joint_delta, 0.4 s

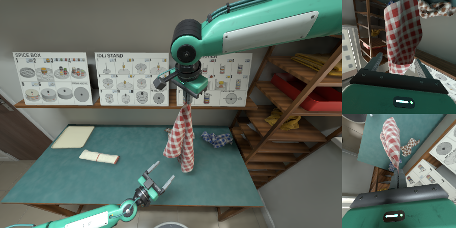R joints 134 22 -111 112 109 -80 130, 505 -64 1365, 29 -13 -95, 73 67 13, 2. L joints 8 44 -70 120 -89 -31 112, 396 32 1015, 73 -68 3, 68 73 0, 94. Torso joints 829. Base. Head 0 42. Camera 138 1 1627, 74 0 -67, 0 -100 0

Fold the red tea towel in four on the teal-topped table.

R534469473558376524503498 L476478510509546466425496 B500500500
